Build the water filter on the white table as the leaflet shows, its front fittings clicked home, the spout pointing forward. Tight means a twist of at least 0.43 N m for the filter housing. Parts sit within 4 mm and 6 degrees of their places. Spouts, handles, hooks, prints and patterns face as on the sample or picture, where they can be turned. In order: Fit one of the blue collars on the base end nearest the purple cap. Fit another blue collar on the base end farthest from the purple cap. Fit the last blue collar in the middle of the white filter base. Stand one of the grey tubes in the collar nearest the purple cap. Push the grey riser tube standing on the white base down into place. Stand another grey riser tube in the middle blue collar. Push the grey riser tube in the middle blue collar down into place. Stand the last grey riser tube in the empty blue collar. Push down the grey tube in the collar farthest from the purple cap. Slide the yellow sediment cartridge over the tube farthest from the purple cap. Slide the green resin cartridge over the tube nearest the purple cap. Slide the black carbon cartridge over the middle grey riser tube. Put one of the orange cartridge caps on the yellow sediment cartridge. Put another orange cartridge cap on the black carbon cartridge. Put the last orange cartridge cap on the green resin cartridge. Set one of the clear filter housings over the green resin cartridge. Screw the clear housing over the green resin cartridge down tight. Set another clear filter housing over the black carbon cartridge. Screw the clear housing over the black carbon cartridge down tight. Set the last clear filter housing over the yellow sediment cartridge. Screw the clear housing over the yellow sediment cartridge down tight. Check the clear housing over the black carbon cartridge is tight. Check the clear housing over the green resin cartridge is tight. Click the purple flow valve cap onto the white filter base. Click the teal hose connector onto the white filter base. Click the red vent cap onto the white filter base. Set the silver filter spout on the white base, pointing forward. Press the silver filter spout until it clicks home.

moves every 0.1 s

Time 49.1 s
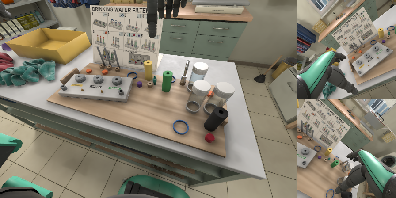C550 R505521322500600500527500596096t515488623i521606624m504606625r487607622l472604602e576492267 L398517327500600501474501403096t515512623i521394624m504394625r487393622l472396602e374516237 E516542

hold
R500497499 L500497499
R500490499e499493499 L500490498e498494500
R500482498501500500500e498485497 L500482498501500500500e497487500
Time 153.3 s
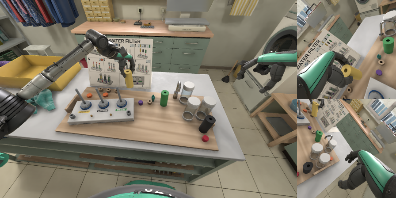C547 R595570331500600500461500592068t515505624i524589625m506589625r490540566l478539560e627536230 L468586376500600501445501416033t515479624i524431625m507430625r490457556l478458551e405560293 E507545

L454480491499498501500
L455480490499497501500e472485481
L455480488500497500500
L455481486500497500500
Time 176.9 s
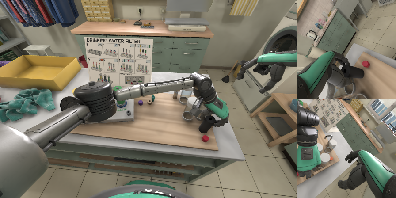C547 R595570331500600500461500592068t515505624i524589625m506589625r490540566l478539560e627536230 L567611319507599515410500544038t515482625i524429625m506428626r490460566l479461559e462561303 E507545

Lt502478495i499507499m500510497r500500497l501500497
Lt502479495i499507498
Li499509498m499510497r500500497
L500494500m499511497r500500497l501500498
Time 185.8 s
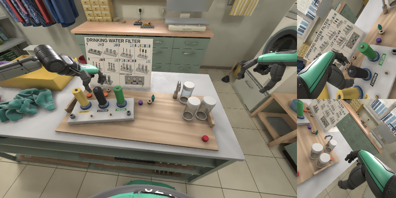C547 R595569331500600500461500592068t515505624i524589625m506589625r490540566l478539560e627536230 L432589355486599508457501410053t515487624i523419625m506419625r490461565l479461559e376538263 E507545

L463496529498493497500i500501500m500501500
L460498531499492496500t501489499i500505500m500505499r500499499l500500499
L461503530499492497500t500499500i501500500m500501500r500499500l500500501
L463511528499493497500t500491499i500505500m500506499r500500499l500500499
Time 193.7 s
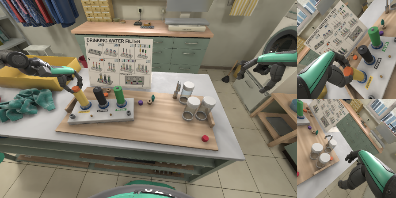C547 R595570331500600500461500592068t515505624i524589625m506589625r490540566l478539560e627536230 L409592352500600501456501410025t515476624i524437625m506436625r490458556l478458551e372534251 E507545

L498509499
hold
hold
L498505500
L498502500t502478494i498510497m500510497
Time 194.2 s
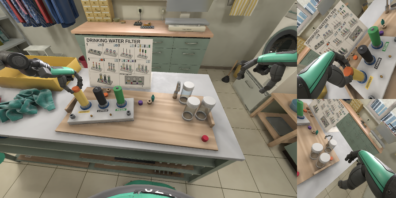C547 R595570331500600500461500592068t515505624i524589625m506589625r490540566l478539560e627536230 L409592352500600501455501410025t515476624i524437625m506436624r490458556l478458551e372534252 E507545

L498501500t500492499i499503499m500503499
Lt500501500i500499500m500499500
Lt500501500i500499500
Lt500501500i500498500m500499500
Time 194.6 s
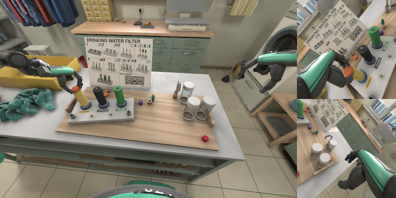C547 R595570331500600500461500592068t515505624i524589625m506589625r490540566l478539560e627536230 L409591352500600501455501410029t515478625i524435625m506434624r490458556l478458551e372534251 E507545

Lt500502500i500498500m500498500
Lt500505500i500493500m500493500r500501501l500501501
Lt500507499i500490500m500488500r500503503
L500501500t500503499m500487501r500502506l501502505
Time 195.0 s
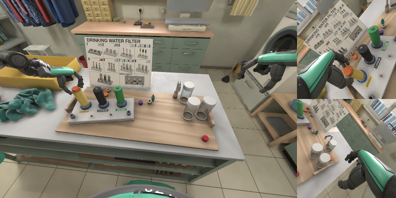C547 R595570331500600500461500592068t515505624i524589625m506589625r490540566l478539560e627536230 L409592352500600500456500410043t515484624i524427625m506426624r490460558l478459552e372534251 E507545

Ll500501504
L500498500t500499500m500499501l500501503
L500488500m500502501r500500502l501502503
L500477500500499500500r500500502l501501503
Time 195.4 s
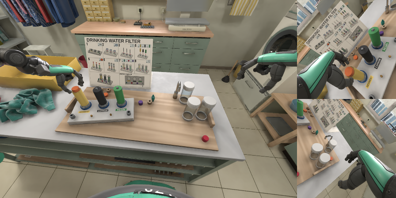C547 R595570331500600500461500592068t515505624i524589625m506589625r490540566l478539560e627536230 L409589352500600500456500410045t515483624i524424625m506423625r490460563l479461557e373534251 E507545

L501475501500493500500r500500502
L502479503500486500500r500500502
L505484507500482500500r500500502l500500501
L509488512500481500500l500500501
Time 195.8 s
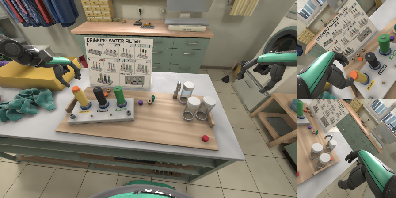C547 R595569331500600500461500592068t515505624i524589625m506589625r490540566l478539560e627536230 L411580354500600500476500403045t515483624i524424625m506423626r490460565l479461558e373533252 E507545

L511497515500481501500l500500501
L512505517500481501500
L512510516500480500500
L511512515500480500500e508508523
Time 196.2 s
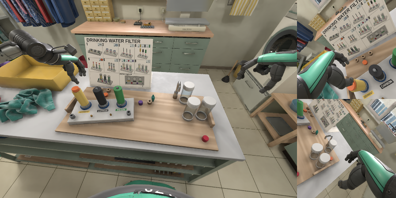C547 R595570331500600500461500592068t515505624i524589625m506589625r490540566l478539560e627536230 L416583361500600500505500400045t515483624i524424625m506423626r490460566l479461559e375538260 E507545

L510513514501481500500
L510513514501481500500
L510515513500481500500
L509516513500481500500
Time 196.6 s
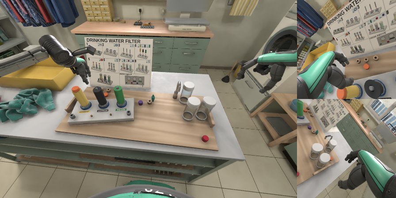C547 R595570331500600500461500592068t515505624i524589625m506589625r490540566l478539560e627536230 L420589367500600500533500406045t515483624i524424625m506423626r490460566l479461559e380542271 E507545

L509517512500481500500
L508517511500480501500
L508517511500480501500
L508517511500481500500
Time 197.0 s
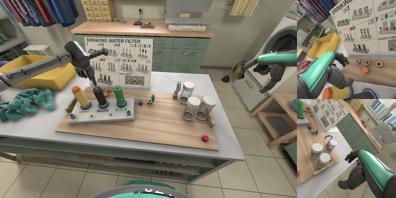C547 R595570331500600500461500592068t515505624i524589625m506589625r490540566l478539560e627536230 L423597372499600500559500419045t515483624i524424625m506423626r490460566l479461559e387547281 E507545

L507518510500481500500
L506519508500481500500
L506520507500481500500
L505520507500481500500e522508517
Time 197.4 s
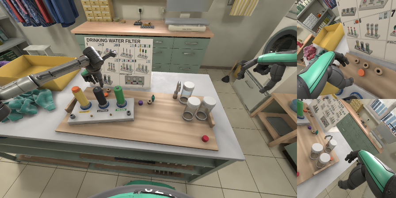C547 R595570331500600500461500592068t515505624i524589625m506589625r490540566l478539560e627536230 L426605376500600499580500440045t515483624i524424625m506423626r490460566l479461559e396552289 E507545

L504521506500481501500e522507516
L503520506500481501500
L503521504500481500500t500499500
L503521503500482500500
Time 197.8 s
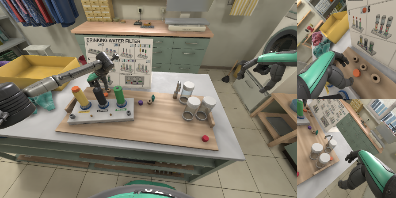C547 R595570331500600500461500592068t515505624i524589625m506589625r490540566l478539560e627536230 L427614378500600499594500465045t515483624i524424625m506423626r490460566l479461559e406556295 E507545

L502519502500483500500
L501516501501485500500
L500514501501487500500
L500512500500490500500
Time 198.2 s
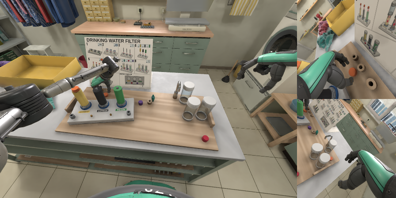C547 R595569331500600500461500592068t515505624i524589625m506589625r490540566l478539560e627536230 L428622378500600500599500486044t515483624i524424625m506423626r490460566l479461559e414560299 E507545

L500506500500495500500
L500502500500498500500
hold
L500499500
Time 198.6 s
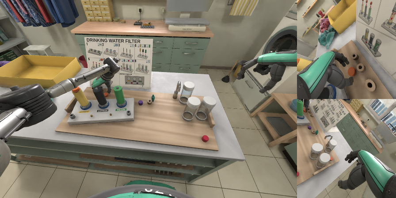C547 R595570331500600500461500592068t515505624i524589625m506589625r490540566l478539560e627536230 L428623378500600499599500489044t515483624i524424625m506423626r490460566l479461559e417561300 E507545

hold
hold
L500506501
L499513502
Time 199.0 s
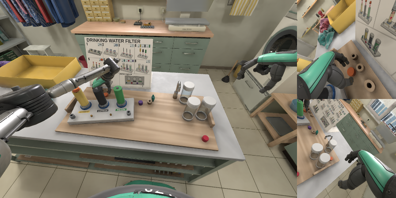C547 R595570331500600500461500592068t515505624i524589625m506589625r490540566l478539560e627536230 L428624379500600500599500489044t515483624i524424625m506423626r490460566l479461559e417561300 E507545

L499516501500501501500
L500514500
L500509500
hold
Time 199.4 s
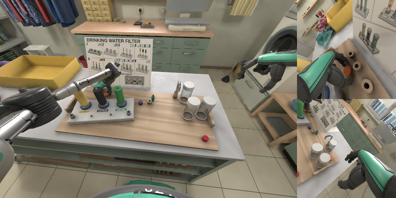C547 R595570331500600500461500592068t515505624i524589625m506589625r490540566l478539560e627536230 L428629379499600499599501488044t515483624i524424625m506424625r490460566l479461559e419563300 E507545

L500500500
Lt500498500i500502500m501503500
Lt500496500i500504500m500505500
Li500504500m500505500
Lt500496500i500504500m500505500
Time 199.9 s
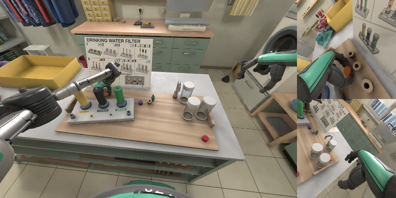C547 R595570331500600500461500592068t515505624i524589625m506589625r490540566l478539560e627536230 L428629379499600500599501488038t515480624i524427625m506427625r490460566l479461559e419563300 E507545

Lt500496500i500504500m500505500
Li500504500m500505500
Lt500496500i500504500m500505500
Lt500496500i500504500m500505500
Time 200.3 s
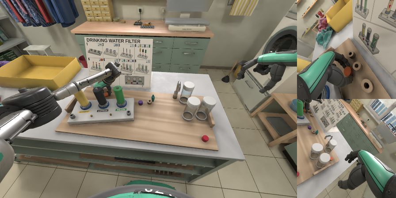C547 R595570331500600500461500592068t515505624i524589625m506589625r490540566l478539560e627536230 L428629379499600500599501488031t515478624i524432625m506432626r490460566l479461559e419563300 E507545

Lt500501500i500504500m500501500
Li500504500
Lt500494499i500501500m500504499
Lt501481496i499505498m500509497r500499498l500499498
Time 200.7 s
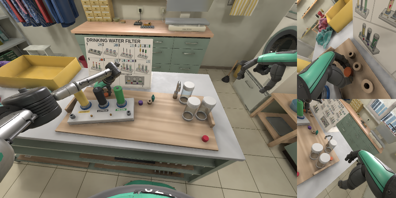C547 R595570331500600500461500592068t515505624i524589625m506589625r490540566l478539560e627536230 L428629379499600500599501488030t515479624i524435625m506433626r490460566l479461559e419563300 E507545

Lt502471492i498509497m499513495r500500497l501500497
Lt503470490i498512496m499514494l501499497
L500499500i498513496m499515494r500500497l501499497
L500491500t502473491r500500497
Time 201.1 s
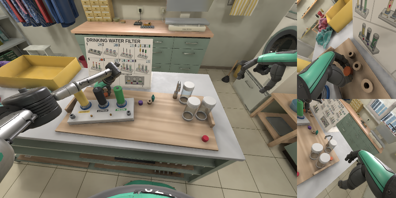C547 R595570331500600500461500592068t515505624i524589625m506589625r490540566l478539560e627536230 L428629379499600499599501488025t516474624i524435625m505434625r490460562l479460556e419563300 E507545

L500481500m500516494l500500498
L500477500r500500497l500500498
L499480499
L499488500r500499497l500499498e496492501
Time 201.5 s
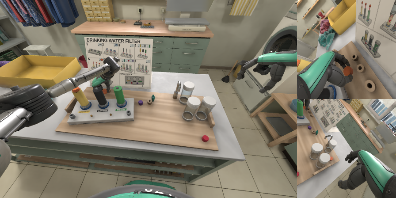C547 R595569331500600500461500592068t515505624i524589625m506589625r490540566l478539560e627536230 L428621379499600500599501488025t516475624i524435625m505434626r490460559l479460553e416560300 E507545

hold
L500499500
Lt501473491r499499499l500499499
L500497500
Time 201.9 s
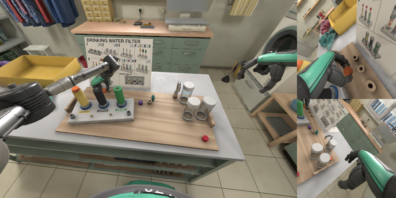C547 R595570331500600500461500592068t515505624i524589625m506589625r490540566l478539560e627536230 L428620379499600500599501488025t516475624i524435625m505434626r490459557l478459552e416559300 E507545

L500487499500505500500
L500476498500512500500r500499499
L500467496500516500500
L501462494500518500500
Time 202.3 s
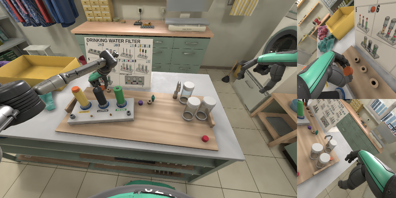C547 R595570331500600500461500592068t515505624i524589625m506589625r490540566l478539560e627536230 L428611378499600500596501474025t516475624i524435625m505434626r490458556l478458551e410556298 E507545

L502461491500519500500
L503462488500519499500
L504464483500519499500
L505468478499519500500e474484482
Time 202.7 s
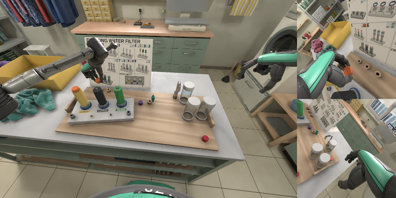C547 R595570331500600500461500592068t515505624i524589625m506589625r490540566l478539560e627536230 L429594373500600501585501447025t516475624i524435625m505434626r490458556l478458551e398550292 E507545

L507473471499519500500
L508479467499519500500
L508487466499518500500
L508495469499516499500
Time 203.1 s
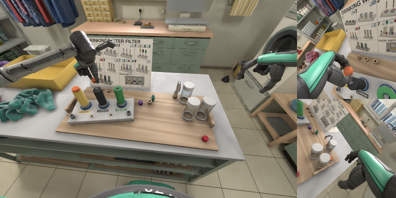C547 R595570331500600500461500592068t515505624i524589625m506589625r490540566l478539560e627536230 L433585360499600500567501426025t516475624i524435625m505434626r490458556l478458551e388545282 E507545

L506504478499513499500
L504509488500509499500
L502508495500505500500
L500503499
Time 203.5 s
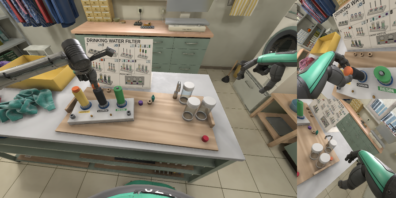C547 R595570331500600500461500592068t515505624i524589625m506589625r490540566l478539560e627536230 L434588353500600500555501417025t516475624i524435625m505434626r490458556l478458551e383545276 E507545

hold
Lt500473491
L500500500
L499503500
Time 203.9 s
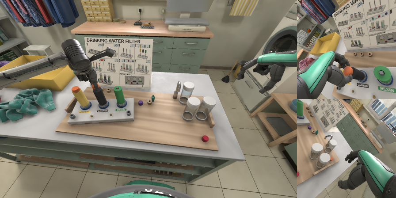C547 R595570331500600500461500592068t515505624i524589625m506589625r490540566l478539560e627536230 L434588353500600500555500417025t514475624i524435625m505434626r490458556l478458551e383545276 E507545

L499506500
L499507500
L500507500
L500504500
